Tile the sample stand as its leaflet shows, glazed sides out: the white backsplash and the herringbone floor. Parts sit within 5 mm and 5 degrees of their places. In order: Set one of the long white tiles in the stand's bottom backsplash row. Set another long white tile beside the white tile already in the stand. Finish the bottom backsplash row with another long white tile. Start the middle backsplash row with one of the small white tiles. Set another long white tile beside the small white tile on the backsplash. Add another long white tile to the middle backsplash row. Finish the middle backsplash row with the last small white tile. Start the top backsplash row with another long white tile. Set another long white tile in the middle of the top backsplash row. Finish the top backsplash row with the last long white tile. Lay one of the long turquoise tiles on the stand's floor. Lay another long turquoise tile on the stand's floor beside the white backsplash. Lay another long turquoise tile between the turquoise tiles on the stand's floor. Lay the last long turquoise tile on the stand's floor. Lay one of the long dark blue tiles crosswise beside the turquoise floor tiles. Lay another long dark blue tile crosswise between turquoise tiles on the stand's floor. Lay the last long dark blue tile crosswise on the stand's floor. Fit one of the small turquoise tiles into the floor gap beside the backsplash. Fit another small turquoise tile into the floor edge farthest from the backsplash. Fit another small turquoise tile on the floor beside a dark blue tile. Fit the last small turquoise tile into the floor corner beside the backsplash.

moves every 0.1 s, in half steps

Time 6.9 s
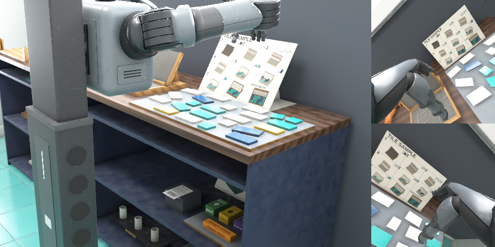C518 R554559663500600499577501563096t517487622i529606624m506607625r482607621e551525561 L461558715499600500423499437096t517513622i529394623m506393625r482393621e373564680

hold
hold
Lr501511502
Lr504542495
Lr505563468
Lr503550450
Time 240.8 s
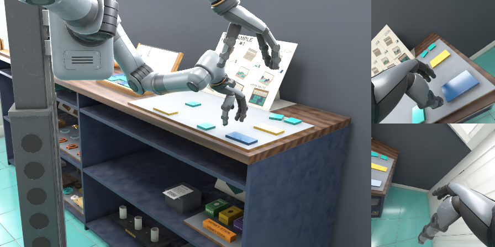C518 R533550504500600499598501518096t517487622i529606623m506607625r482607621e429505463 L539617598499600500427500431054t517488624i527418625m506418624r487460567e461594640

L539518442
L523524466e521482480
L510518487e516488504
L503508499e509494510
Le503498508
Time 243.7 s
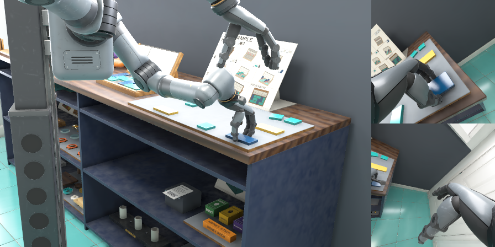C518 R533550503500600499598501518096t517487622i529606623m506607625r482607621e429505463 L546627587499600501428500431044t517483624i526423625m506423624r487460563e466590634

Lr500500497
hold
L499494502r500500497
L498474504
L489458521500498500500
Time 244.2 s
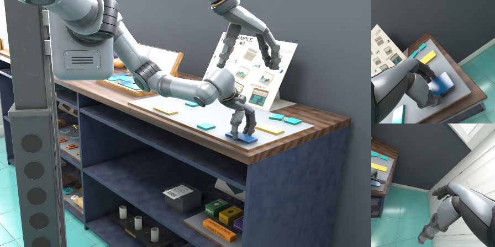C518 R533550503500600499598501518096t517487622i529606623m506607625r482607621e429505463 L546626587499600501428500431044t517483624i526423625m506423625r487460559e466590634

L471454551500496500500r500499498
L456466577500490500500e471522555
L450480592500482500500e461524559
L448492595502478501500r500498499e453522552
L447496593502474501500e434532523
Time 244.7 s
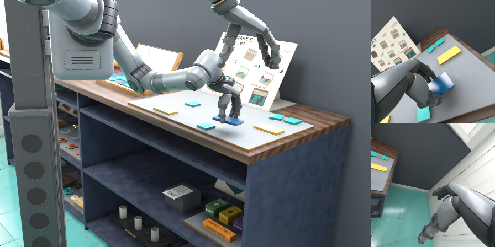C518 R533550504500600499598501518096t517487622i529606623m506607625r482607621e429505463 L535617607499600500436500423044t517483624i526423625m506423625r487458557e457595648

L447498593502472501500e416542483
L446498595504472502500e411540468
L444498596504470500500e419530471
L445498597504470500500e430520482
L446500595504472502500e439514490
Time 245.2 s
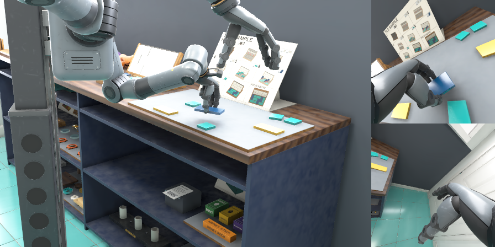C518 R533550503500600499598501518096t517487622i529606623m506607625r482607621e429505463 L520616632499600502459501409044t517483624i526423625m506423625r486457556e435604643

L446498595504472502500e446510495
L446498595504470502500e451506499
L446498595502470501500e455504503
L446498595503472499500e458502507
L447496593504472500500
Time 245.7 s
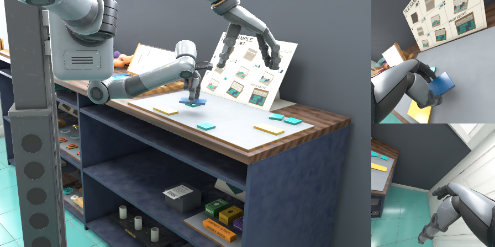C518 R533550504500600499598501518096t517487622i529606623m506607625r482607621e429505463 L506616658499600503484503401044t517483624i526423625m506423625r486457556e422606643

L446496595504472502500
L447498593502472501500
L447498593502472501500
L449496594504472502500
L449496594504472502500
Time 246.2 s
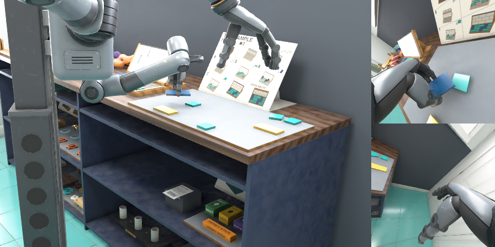C518 R533550504500600499598501518096t517487622i529606623m506607625r482607621e429505463 L491615684497600504511504401044t517483624i526423625m506423625r486457556e414606647

L448496591503472499500e485496522
L447496593503472499500e486494524
L446496595504472502500e492494525
L447498593504472502500e496496524
L447498593502472501500e500496526
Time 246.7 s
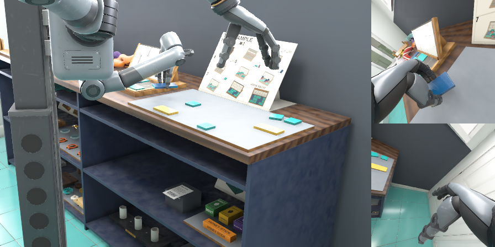C518 R533550504500600499598501518096t517487622i529606623m506607625r482607621e429505463 L476614710496600505537506407044t517483624i526423625m506423625r486457556e412604653

L450496592503472499500e506494526
L449494594504472500500e520498515
L447496593504474502500e529498514
L448498591502476501500e534498516
L450500592503478499500e526494526
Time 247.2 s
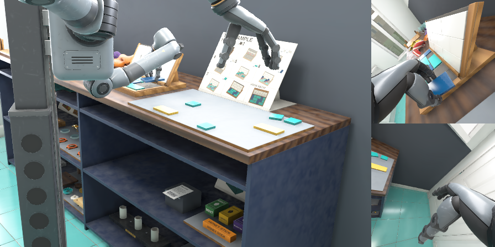C518 R533550504500600499598501518096t517487622i529606623m506607625r482607621e429505463 L462613735495600505559507420044t517483624i526423625m506423625r486457556e418603658

L451506588502484501500
L459514574502492501500
L475526546
L488526519502500501500
L496514505
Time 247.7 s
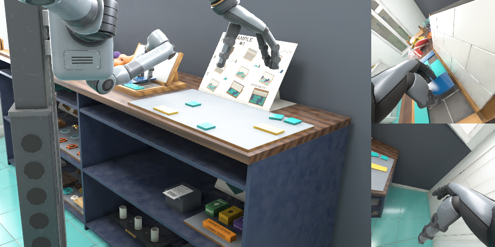C518 R533550504500600499598501518096t517487622i529606623m506607625r482607621e429505463 L452618751494600505565507425044t517483624i526423625m506423625r486457556e418602664

hold
hold
L500502500
hold
hold
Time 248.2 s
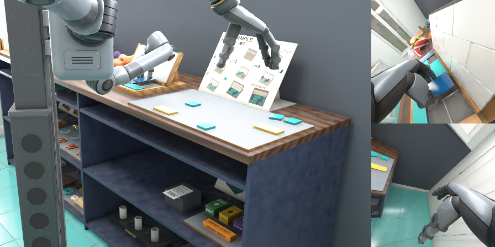C518 R533550504500600499598501518096t517487622i529606623m506607625r482607621e429505463 L452619751494600506565508425044t517483624i526423625m506423625r486457556e418602663

hold
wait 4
L501506498500498500500
L501514498t501492499i500503500m500505499
Lt500497500i500501500m500502500
L500502500t500501500i500499500m500499500
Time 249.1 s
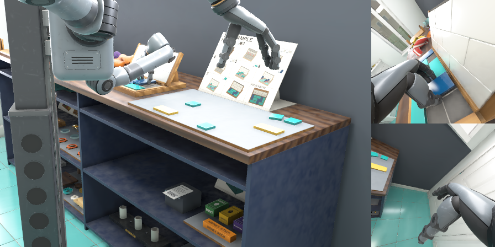C518 R533550504500600499598501518096t517487622i529606623m506607625r482607621e429505463 L453621751494600505566508425044t517484624i526423625m506423625r486457556e418602663

Lt500501500i500499500m500499500
Lt500502500i500498500m500498500
Lt500503500i500497500m500497500r500501501
Lr500501505
Lr500503506
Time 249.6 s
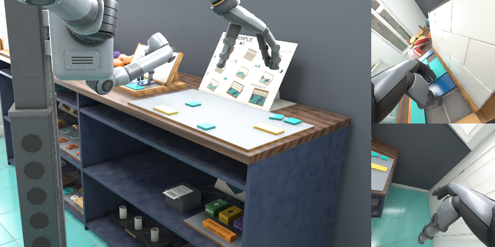C518 R533550504500600499598501518096t517487622i529606623m506607625r482607621e429505463 L453621751494600505566508425051t517487624i527420625m506420625r487458558e418602663

Lr500502507
Lr500501505
Lr500500504
hold
hold
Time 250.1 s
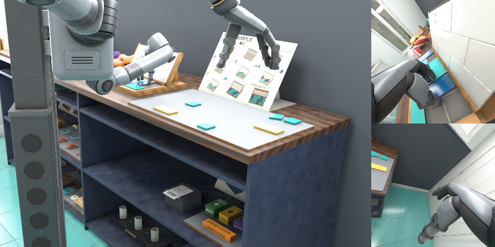C518 R533550504500600499598501518096t517487622i529606623m506607625r482607621e429505463 L453621751494600505566508425052t517488624i527419625m506419625r487460566e418602663

L503482497
L509464489500502500500t500501500i500499500m500499500
L526464468500512500500
L542478446497524501500
L547490439497532501500e484508476
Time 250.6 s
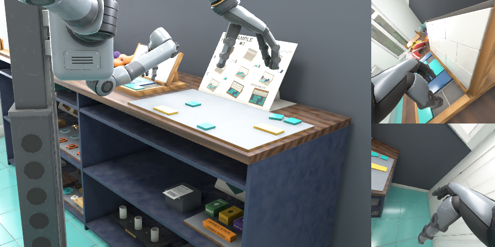C518 R533550504500600499598501518096t517487622i529606623m506607625r482607621e429505463 L459614743494600505556508417053t517488624i527418625m506418625r487460566e419603661

L544498445498534499500e478506476
L541502448498536499500e478506476
L543502448497538501500e479504476
L542504450496536500500e474500485
L540504449496536498500e471498492
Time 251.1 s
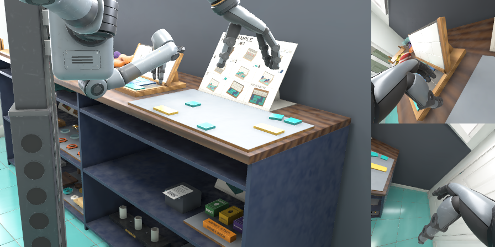C518 R533550504500600499598501518096t517487622i529606623m506607625r482607621e429505463 L471615728496600505525506403054t517488624i527418625m506418625r487460566e412604655

L541502448498538499500e468498500
L541502448498538499500e471496503
L540502449496536498500e478496500
L543502448496536498500
L543502448498536499500
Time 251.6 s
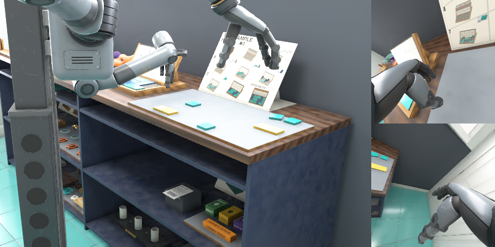C518 R533550504500600499598501518096t517487622i529606623m506607625r482607621e429505463 L483615714498600504490504401054t517488624i527418625m506418625r487460566e405603655

L541504448497538501500
L540504449496538500500e498502488
L540502449496536498500
L542502450498536499500
L543504448498536499500
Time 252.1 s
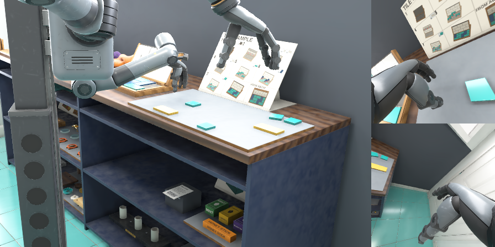C518 R533550504500600499598501518096t517487622i529606623m506607625r482607621e429505463 L494616700498600502456501410054t517488624i527418625m506418625r487460566e404603653

L543502448496538498500
L541502448496536498500
L544506445498534499500
L548510442497532501500
L539518453498520499500
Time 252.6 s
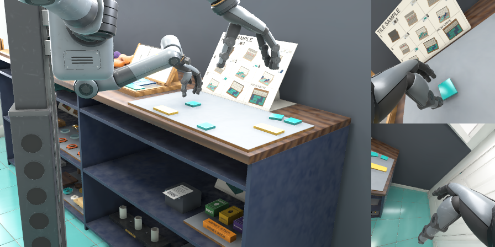C518 R533550504500600499598501518096t517487622i529606623m506607625r482607621e429505463 L506618685499600501430500429054t517488624i527418625m506418625r487460566e407603655

L525524471498508499500
L510520487
L502508496
hold
hold
hold
